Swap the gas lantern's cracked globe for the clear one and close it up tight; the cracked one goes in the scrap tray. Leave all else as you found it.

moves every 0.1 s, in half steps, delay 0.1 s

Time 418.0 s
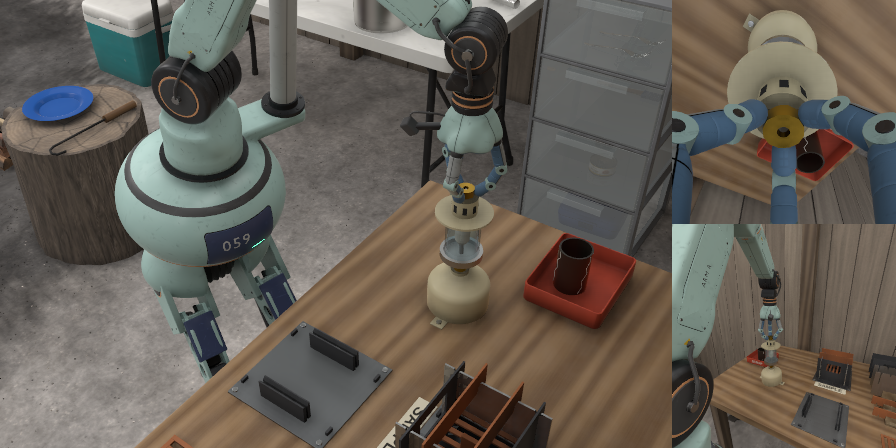C539 R543685499500600501556499583024t500479646i517510646m483510646e471580528

R500502500500518500500t500510495i486492492m513492492
R500502500500536500500t500517490i477487485m522487485
R500500500500560500500t500518490i477487485m523486485
R500498500500582500500i477489486m522486486
R500498500500592500500t500514493i480491488m518488488
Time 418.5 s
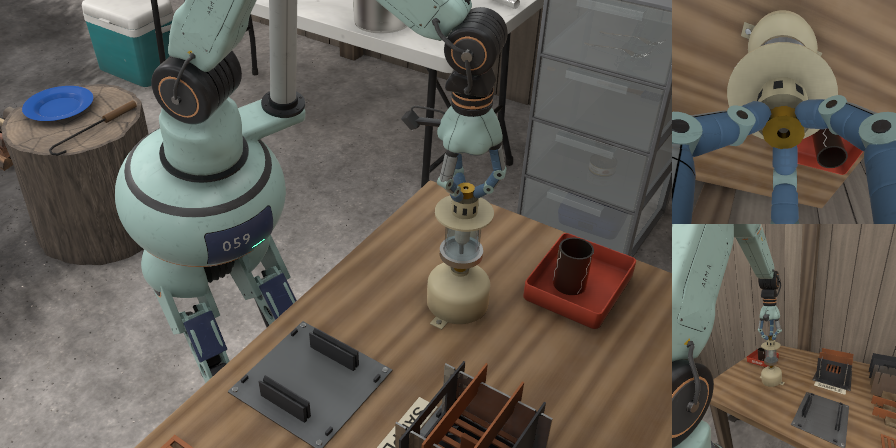C539 R543685499501600500582499558020t500481645i516507645m485510645e471580528

R500498500500594500500t500515492i478491487m520487487
R500498500502596501500t500516492i476490486m521486486
R500498500502594501500
R500498500500590500500
R500498500499586502500
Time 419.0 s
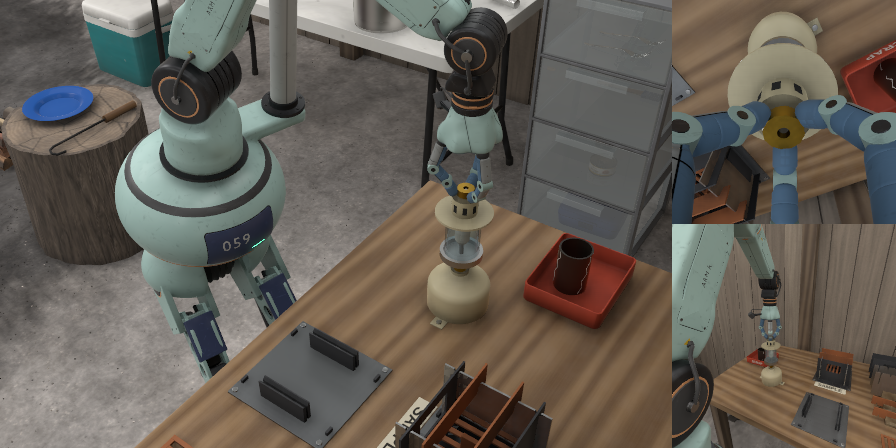C539 R543685499501600501596500474020t500481645i516508645m485510645e471580528

R500498500502582501500
R500498500500580500500
R499498502500578500500i476491486m521486486
R499498502500576500500t500514493i478494488m517486488
R500498500500572500500t500514493i476495487m518483487
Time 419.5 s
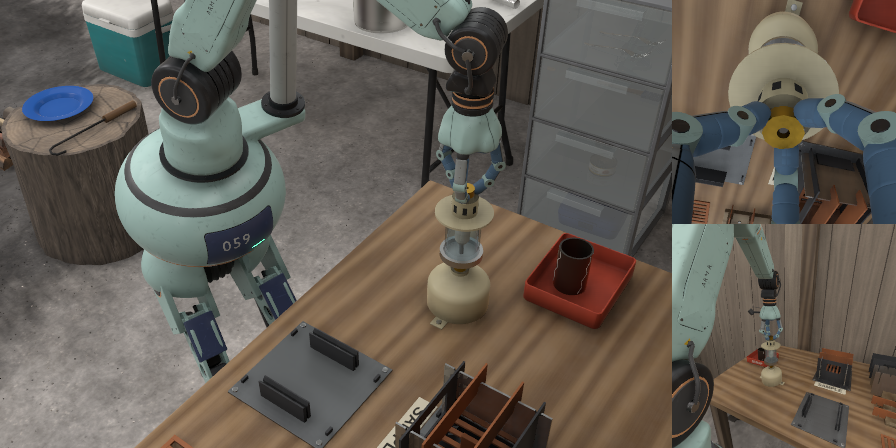C539 R543685499500600500551500414020t500482645i517506645m486512645e471580528

R500498500500570500500t500515492i474495486m518481486
R500498500502568501500i473496486
R499498502502566501500i473497486m517480486
R498498501500564500500i472499485m517478485
R498498499500562500500m516476485
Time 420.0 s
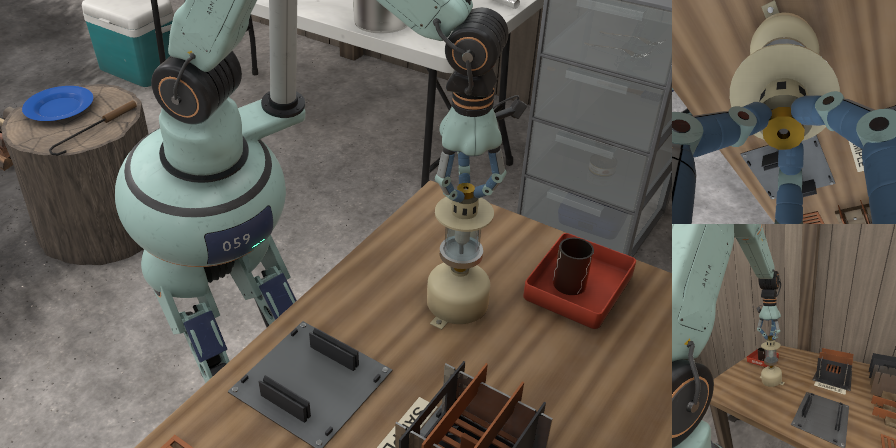C539 R543685499500600501491501400021t500482644i518504645m488514644e471580528

R498498499500560500500i471500485m514475485
R499498502500558500500
R501498502500554500500m511474486
R499498502500552500500
R497498503499550502500i475498487m511471486
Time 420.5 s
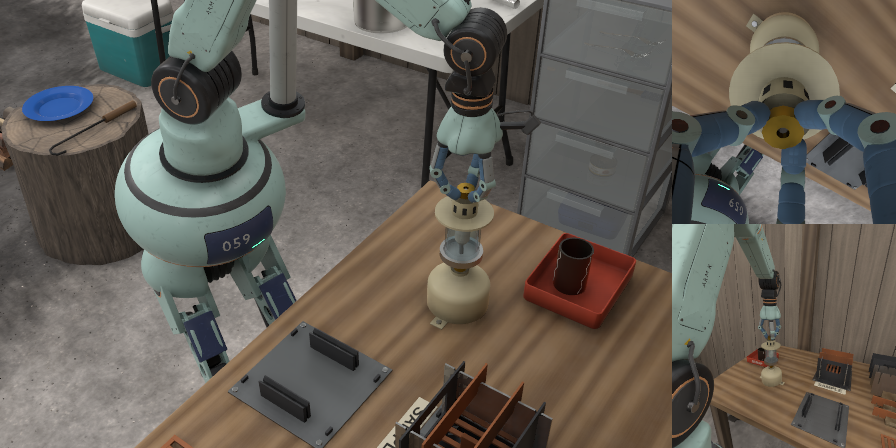C539 R543685499501600500442501419019t500481645i514506644m489515644e471580528

R496498505499548502500t501517491i477500488m511470485
R498498508502544501500
R498498508502540501500t501517491i477503489m508468485
R498498508500526500500t501518491i476505489
hold
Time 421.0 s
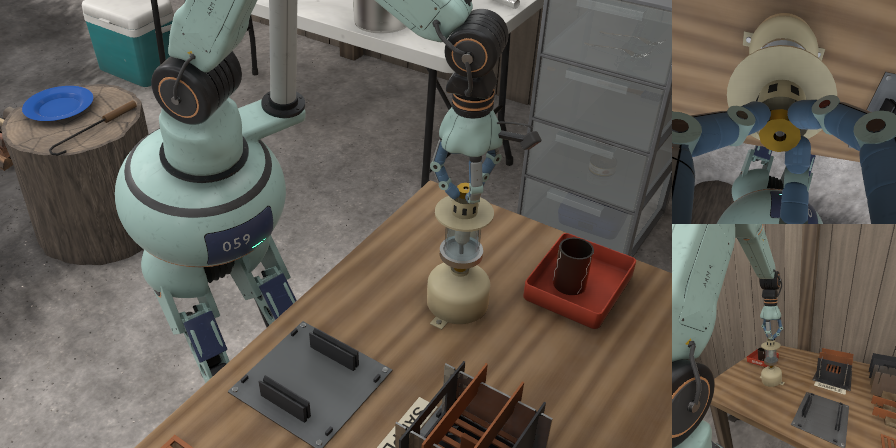C539 R543685498501600501415501447018t500481645i513505643m490515644e471580527

hold
hold
Rt501513494i487497493m511477489
R497496512t500504498i495500498m505493497
R497494512t500499500i501500500m499500500
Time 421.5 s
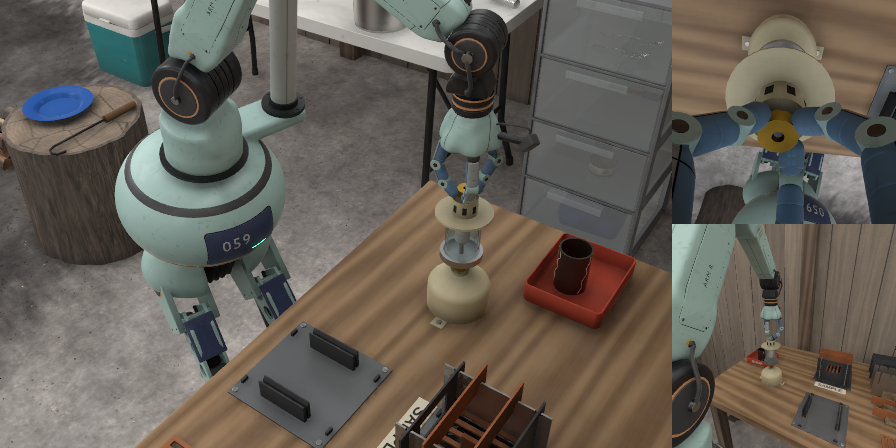C539 R543685498501600500414501449019t500481645i511508643m487514645e471580528

R499492510t500497500i502502500m497501500
R498480508t500495500i502502499m494501500
R499466504t500481501i516510500m482506501
R499444502t500475501i528517500m473509501
R500424500i524514501m478507501
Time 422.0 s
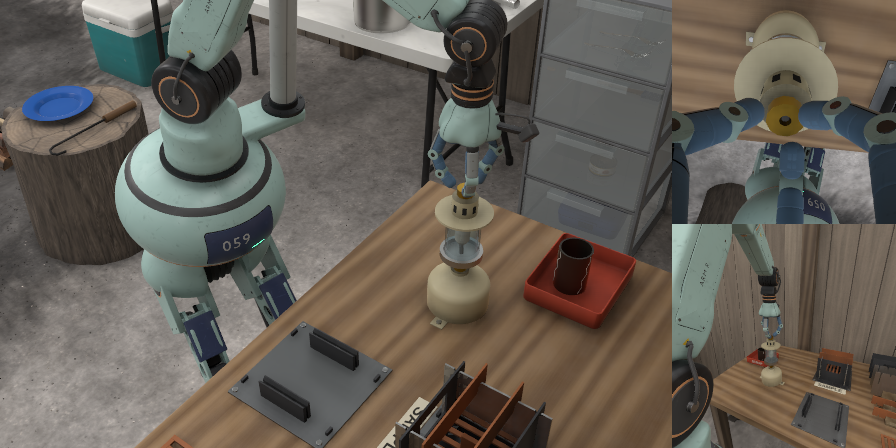C539 R543679500501600500414501449043t500468646i523514645m477519646e468578529

R498414499i513507501
R498416499
R500436500t500498501m498500501
R501460498
R501482498
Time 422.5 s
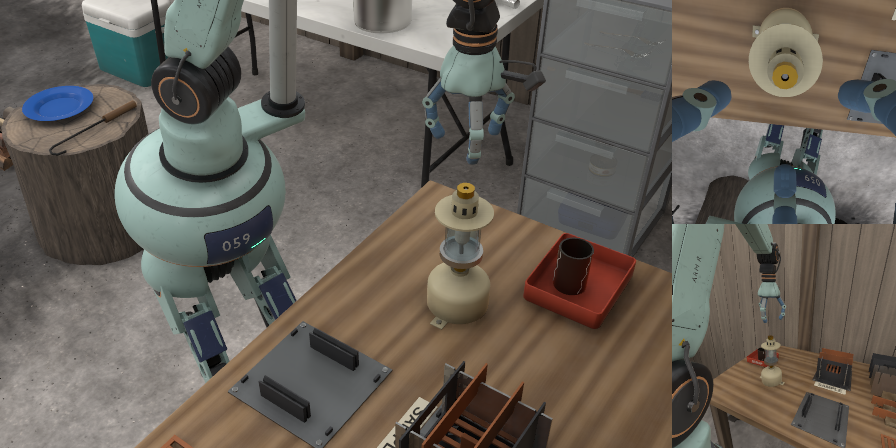C539 R542659499501600500414501449079t500452647i541524646m459524646e463575532

hold
hold
hold
hold
hold
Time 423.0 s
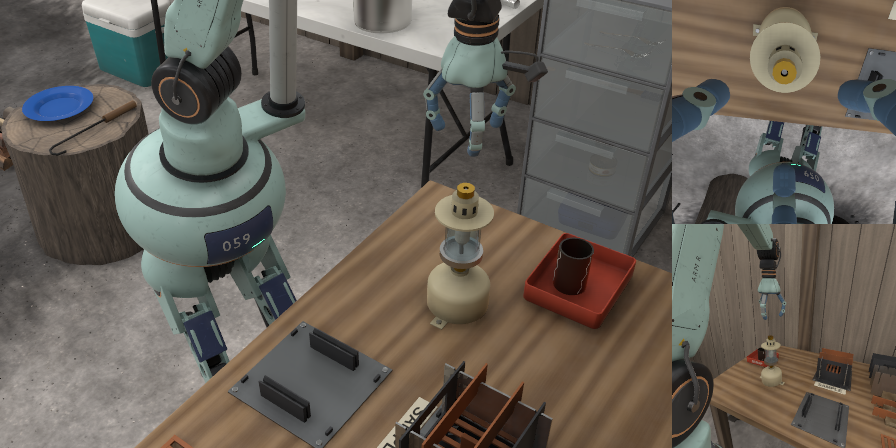C539 R542657499501600500414501449080t500452647i541524646m459524647e463575532

hold
hold
hold
hold
hold
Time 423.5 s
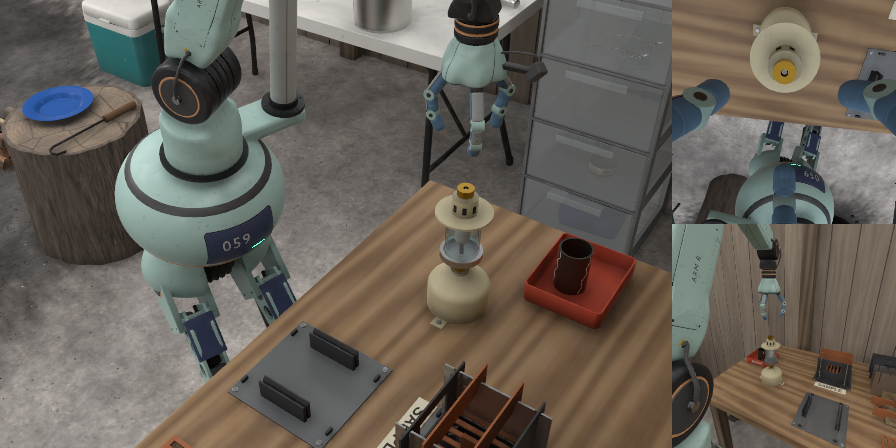C539 R542657499501600500414501449080t500452647i541524646m459524647e463575531

done
